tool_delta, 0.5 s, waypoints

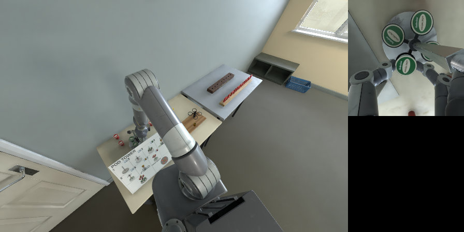R -274 899 470, -18 98 2, -25 -6 97, 34, tips 0 -31 175, 30 94 176, 0 27 177, -30 94 177. Base. Camera 1817, 0 78 62, 100 0 0

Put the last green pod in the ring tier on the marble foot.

R500500502500500500518t500490500i500513493m500511500r500515492 B500500500
